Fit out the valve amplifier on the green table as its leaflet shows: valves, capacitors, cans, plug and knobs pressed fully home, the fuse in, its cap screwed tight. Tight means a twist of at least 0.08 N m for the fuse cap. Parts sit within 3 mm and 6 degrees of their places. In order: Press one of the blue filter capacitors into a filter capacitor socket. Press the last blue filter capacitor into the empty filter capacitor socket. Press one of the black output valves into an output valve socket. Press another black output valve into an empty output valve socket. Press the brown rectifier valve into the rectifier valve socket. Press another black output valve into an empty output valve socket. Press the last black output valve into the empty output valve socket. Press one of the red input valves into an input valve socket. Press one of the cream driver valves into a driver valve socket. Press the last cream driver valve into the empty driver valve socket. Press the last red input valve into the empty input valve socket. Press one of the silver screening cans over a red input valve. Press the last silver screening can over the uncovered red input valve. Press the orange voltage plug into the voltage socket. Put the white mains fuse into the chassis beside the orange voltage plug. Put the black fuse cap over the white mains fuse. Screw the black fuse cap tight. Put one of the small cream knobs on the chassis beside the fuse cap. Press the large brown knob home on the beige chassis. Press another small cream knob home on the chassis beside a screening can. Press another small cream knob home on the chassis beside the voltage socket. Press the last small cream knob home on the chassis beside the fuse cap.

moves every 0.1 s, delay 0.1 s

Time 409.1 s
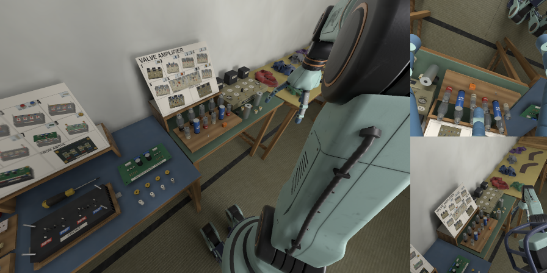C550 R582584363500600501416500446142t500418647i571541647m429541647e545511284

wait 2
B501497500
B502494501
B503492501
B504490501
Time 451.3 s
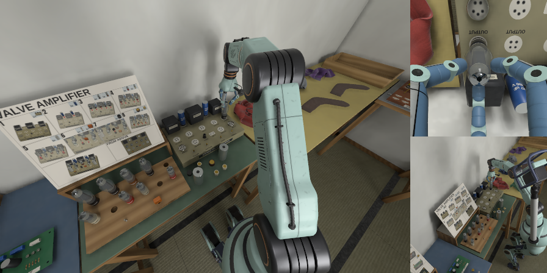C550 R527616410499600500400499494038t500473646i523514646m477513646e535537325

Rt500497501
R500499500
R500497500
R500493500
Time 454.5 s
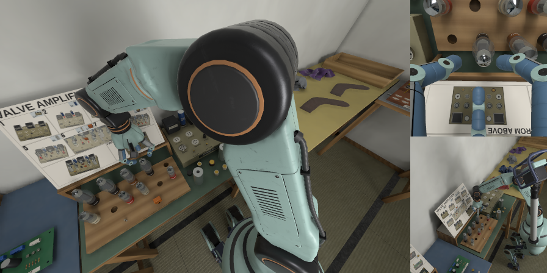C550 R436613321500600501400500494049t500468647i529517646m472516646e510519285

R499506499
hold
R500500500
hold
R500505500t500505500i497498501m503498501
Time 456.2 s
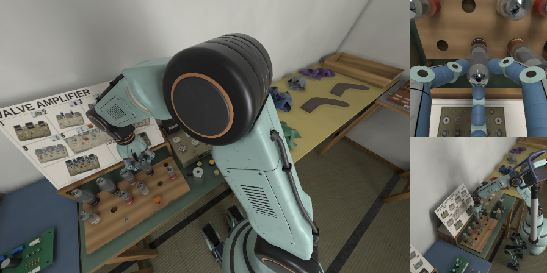C550 R435625320500600500400500494027t500479646i518511647m481511647e505523287

R500487500
R506478503
R514470509
R525468517t500524487i470482479m530482479
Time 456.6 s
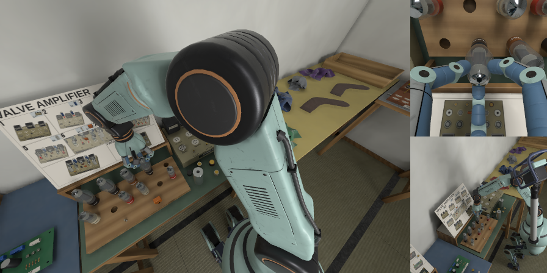C550 R436620321500600500400500494025t500481646i518511646m481511646e507521286

R535471524t500527484i467481475m533481475
R541477528t500529482i465479471m536479471
R543482530
R543485532
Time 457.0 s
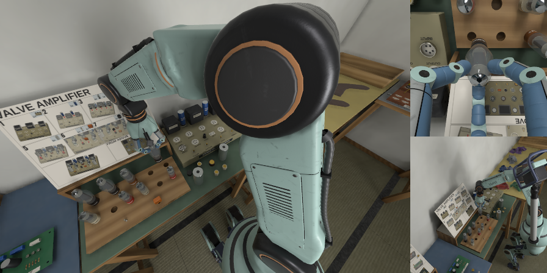C550 R449607331499600500400499494025t500481646i518511646m482511646e518516285

R542487534
R541490535
R541492537
R541493538
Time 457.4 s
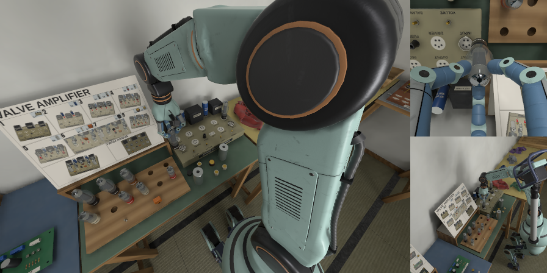C550 R467602345499600500400499493025t500481645i518511646m482511646e525514285

R539495539
R538497540
R537499541500501500500
R537501542
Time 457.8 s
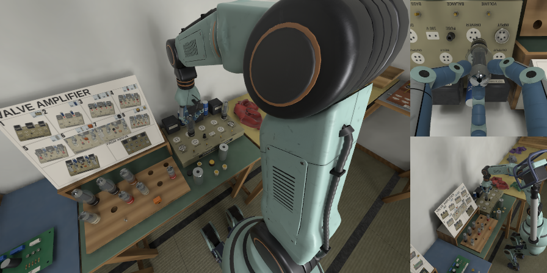C550 R484599362499600500400499493025t500481645i518511646m482511646e527515290

R535502543500500499500
R533505543
R532508544
R530513543
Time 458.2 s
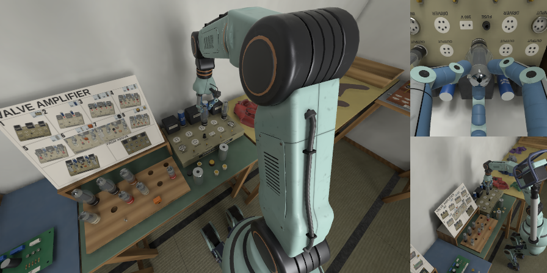C550 R500600381499600499400499494025t500481645i518511646m482511646e528520301

R526519539
R518521528
R509520516
R503514506
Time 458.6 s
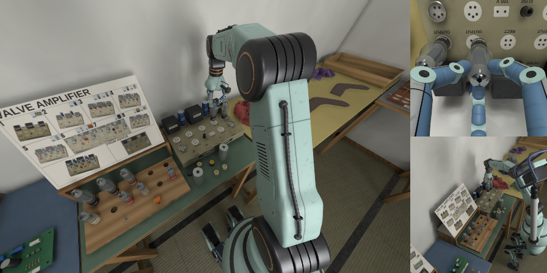C550 R511608398500600499400500494025t500481645i518511646m482511646e529529314

R501506501t500526485i467480474m534481475
Rt500521489i473483481m527484482
Rt500520490i474484482m527484483
hold
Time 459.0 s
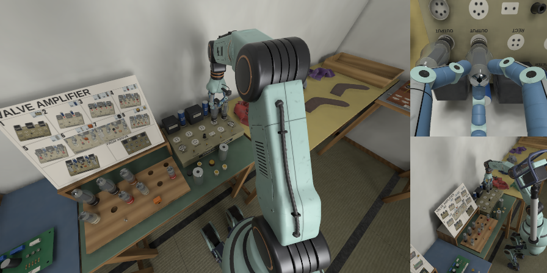C550 R512611399500600500400500494025t500481646i518511646m482511646e529531316

R500501500
R500503499501500501500
R500504499
R500504499501500500500
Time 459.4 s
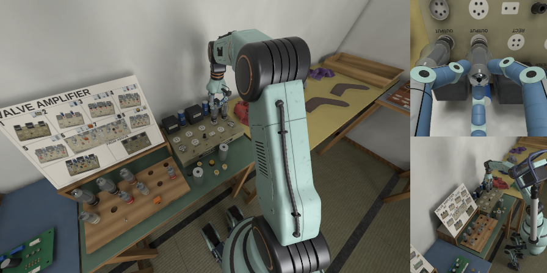C550 R512612399499600500400499494025t500480646i518511646m482510646e530530316

R500505500
R500506500
R500507500
R500508500t500524487i470482478m530483479
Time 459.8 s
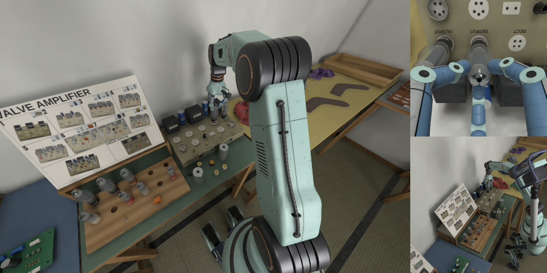C550 R512614399500600501400500494025t500480646i518511646m481510646e529530316

R500508500t500527485i468480475m533481476
R500509500t500529482i465479471m536480471
R500510500
R499512500m536480472
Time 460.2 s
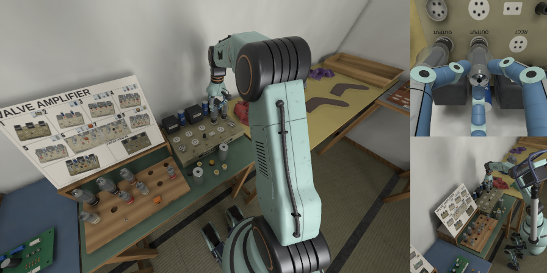C549 R512615399499600502400500494025t500481646i518511646m482510646e529530316

R499514500t500528483
R500515500
R500514500
R499500501500500500500
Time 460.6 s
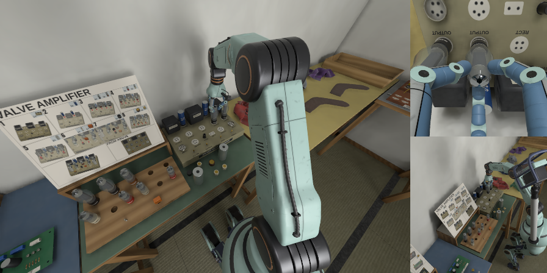C549 R512617400499600502400500494025t500481645i518511646m482511646e529531317

R499500500499500500500
hold
hold
hold
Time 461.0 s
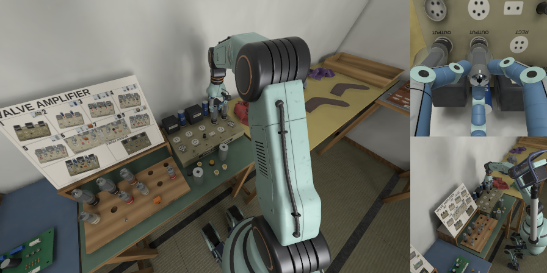C550 R512616399500600502400500494024t500481645i518511646m482510646e529531316

hold
R500500500
R500499500
Rt500527485i467481476m534481475
Rt500521489i473484482m527484482
Ri474484483m527485483
hold
Rt500516492i479488488m521488488
R500499500t500506498i492496497m508496497
Rt500499500i501500500m499500500
Rt500497500i502501500m498501500
Rt500495499i504502499m496502499
Rt500486500i512507500m489507500
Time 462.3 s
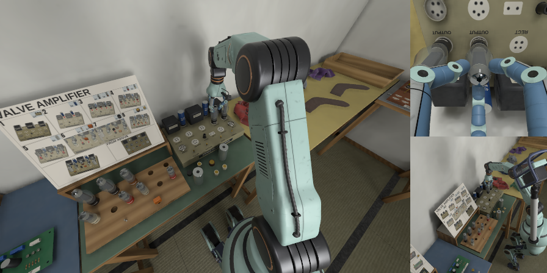C550 R512616399499600502400499494029t500479646i520512647m480511647e529531316

Rm489507500
Ri508504500m492505500
Ri503501500m497502500
hold
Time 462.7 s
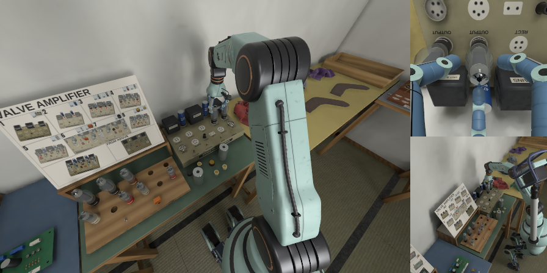C550 R512616399499600501400499494054t500465646i530518647m470518646e529531316

hold
R500498500
R500495500
R500489500
R499483499
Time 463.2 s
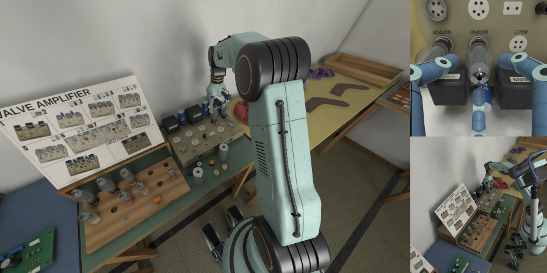C550 R512615399499600501400499494055t500465646i531518646m469518646e529530316

R495475495
R488470489
R477474479500499500500
R468480471500498500500
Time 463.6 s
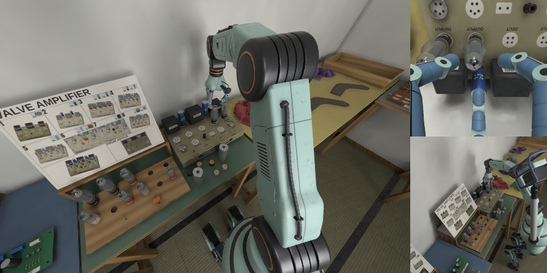C550 R509605397499600502400499494055t500465646i531518646m469518646e529527312

R463486465499496500500
R461491464499494500500
R460495464499493500500
R460497464499492500500
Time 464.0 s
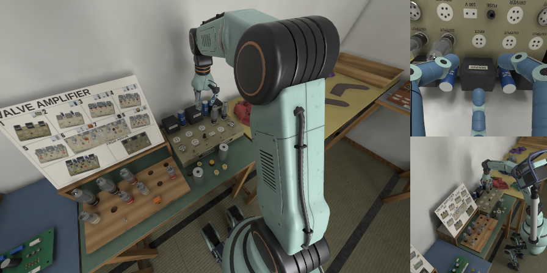C550 R494598382500600502401500488055t500465646i531518647m469518646e526521302

R461498463500491500500
R461500464500490500500
R461501464499490500500
R461503464499490500500
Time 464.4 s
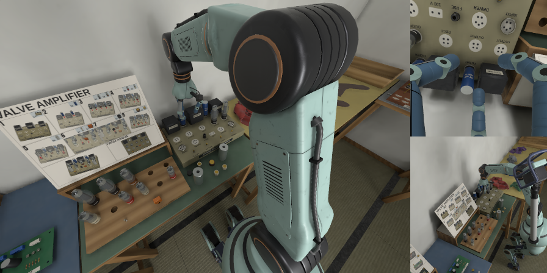C550 R477598366500600502403500475055t500465646i531518647m469518646e523518294

R461504464499489501500
R461505464499489501500
R461505464499489501500
R461507464499490500500
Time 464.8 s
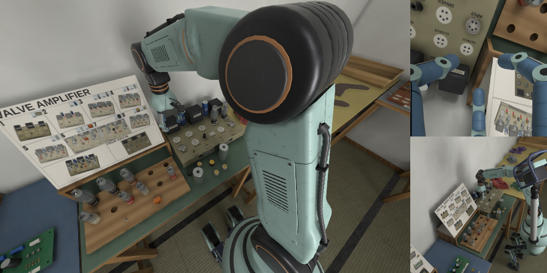C550 R460599350500600501408500460055t500465646i531518647m469518646e520517289

R461508464499491500500
R461510464499491500500
R462511465500491501500
R462513465500493501500
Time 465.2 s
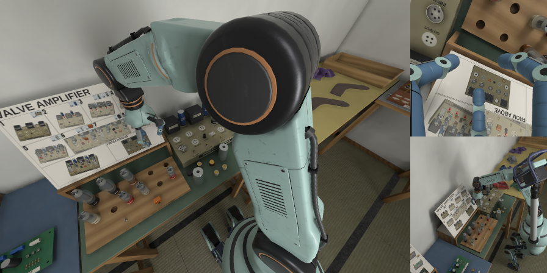C550 R443603334501600500415501447055t500465646i531518647m469518646e513519287

R461515465499494501500
R463518466499495500500
R466522469
R472525474500498501500
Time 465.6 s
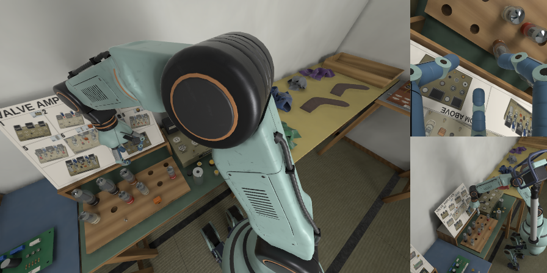C550 R427609318500600500421500439055t500465646i531518647m469518646e504523285

R482523483
R491518492
R497510497
hold
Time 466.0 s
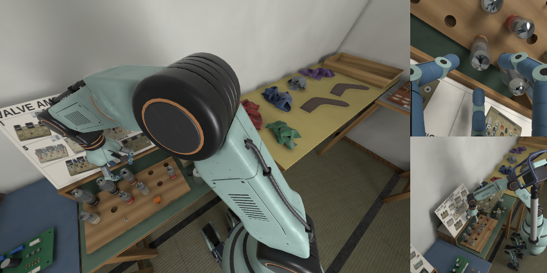C550 R418619310500600500422500438055t500465646i531518647m469518646e496527284

R500500500
hold
R500502500t500504500i496498500m504497500
R500512500
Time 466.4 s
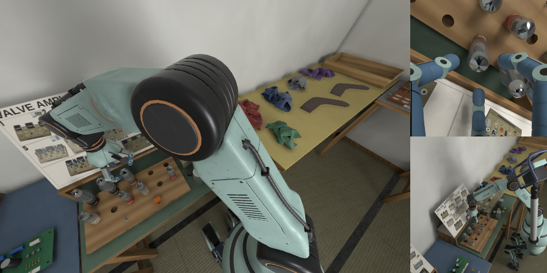C550 R418620310500600500422500438055t500465646i531518647m469518646e496527284

R501521500i496498500
R501522500t500504500i496498500m504498500
R500516500i496498500m504498500
R500508500t500504500i496498500m504498500
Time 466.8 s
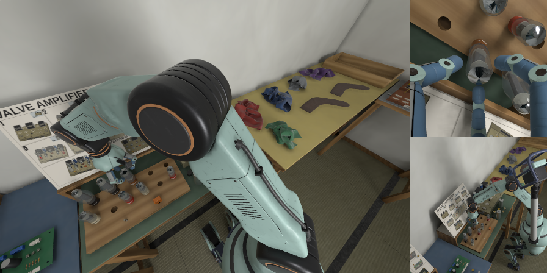C550 R418628310500600500422500438045t500470646i526515646m474515646e494529285

Rt500504500i496497500m504498500
Ri496497500m504498500
Rt500504500i496497500m504498500
Rt500504501i496498500m504498500
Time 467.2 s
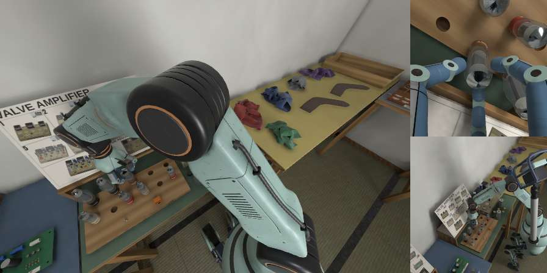C550 R418629310500600500422500438035t500474646i522512647m478513647e494529285

Rt500501501i499500500m502499500
Rt500510496i485492493m514492493
R500499500t500521489i472484482m528484482
R500493500t500530482i463478471m537479471
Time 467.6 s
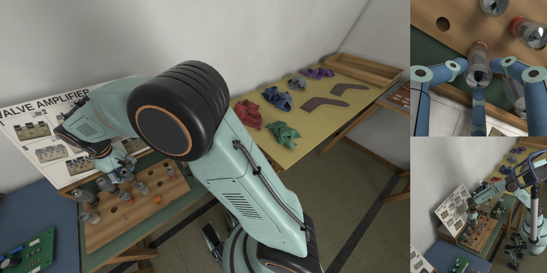C550 R418629310500600500422500438031t500476646i520512646m480512646e494529285

R501484501m535479473
R509475506t500528484i465479473
R518469512
R529471519
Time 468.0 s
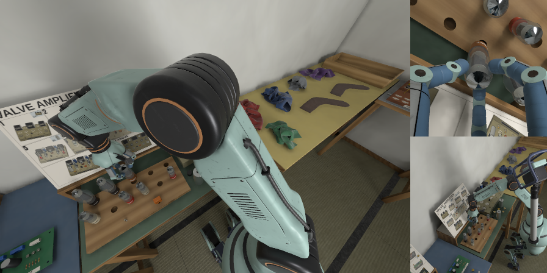C550 R421621312500600500422500438028t500478646i519511646m481512645e497527285

R537477525
R541482529500500499500
R543486531
R542489532
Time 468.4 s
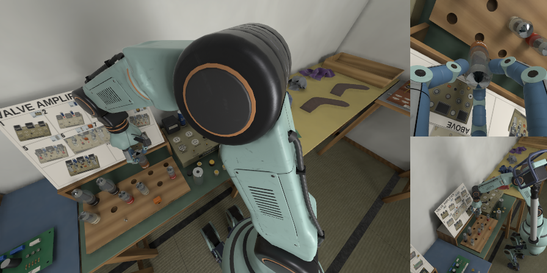C550 R437611323500600500422500438028t500478646i519511646m481512645e508520285

R541491533
R540493534
R540495535
R539496537
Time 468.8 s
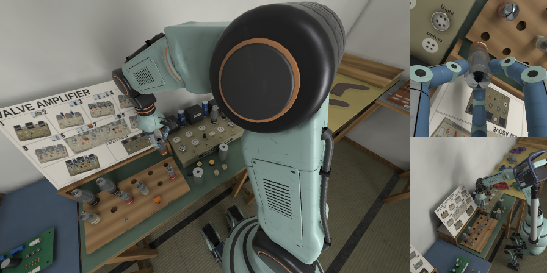C550 R454608338500600500422500438028t500478646i519511646m481512645e518517286

R538497538
R537499539
R535500540500501500500
R535502541
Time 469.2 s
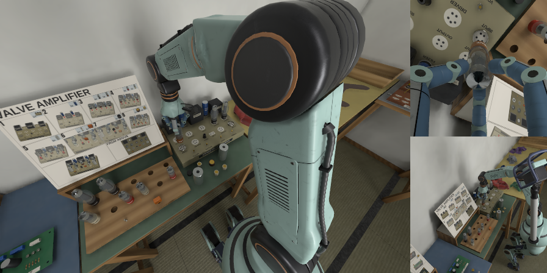C550 R471607355500600500422499438028t500478646i519511646m481512645e522516290

R534503542500500499500
R532505542
R530507542
R527510540
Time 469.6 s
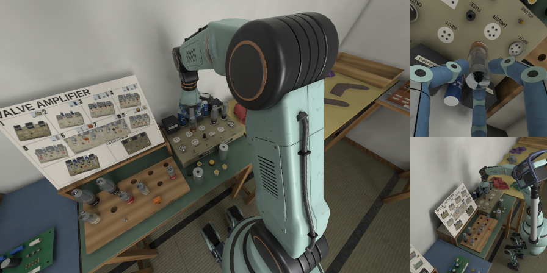C550 R485608374500600499421499438028t500478646i519511646m481512645e523520299

R524513535t500527484m533478474
R516515524
R508514513
R503508505
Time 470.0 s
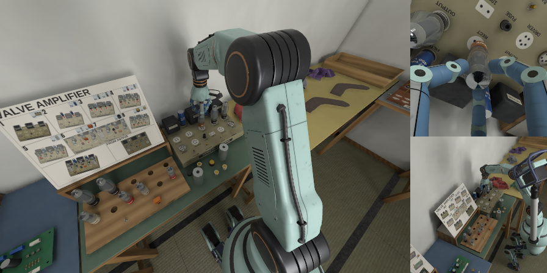C550 R494614387500600499421500438028t500477645i519511646m481511645e524527309

hold
hold
hold
R499501500
R499503499501500500500
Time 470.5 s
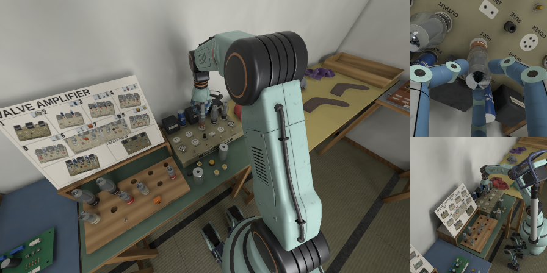C550 R494615387500600499421500438028t500477645i519511646m481511645e524527310

R499505499
R499505499501501500500
R500506500
R500506500
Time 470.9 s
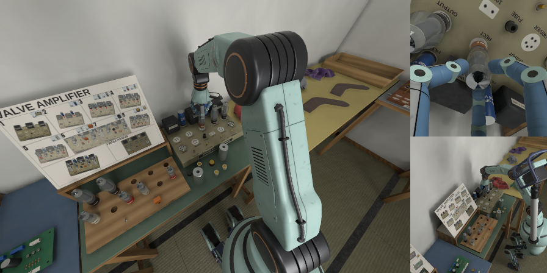C550 R494617387500600501421501439028t500477645i519511646m481511645e523527310

R500506500
R500507500
R500509500
R500509500
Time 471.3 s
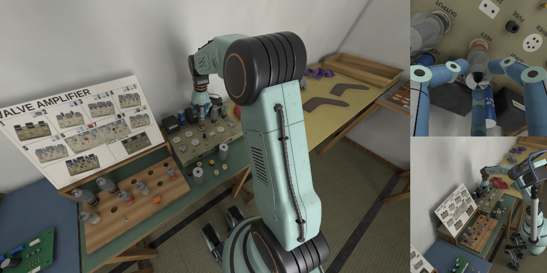C550 R494619387500600501421501439028t500477645i518511645m481511645e523528310

R500510500
R500511500t500528484i467479475m533479475
R500513500i466480474m535480474
R500514500
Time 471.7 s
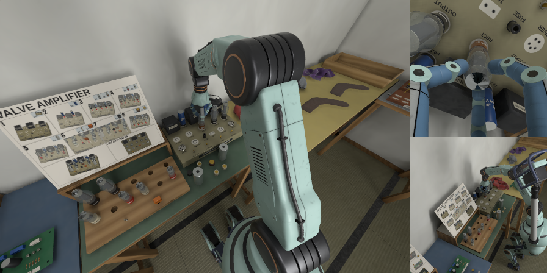C549 R494620388500600502421501439028t500477645i518511645m481511645e523528311

R501514500
R500501501500500500500
R500500501499500500500
hold
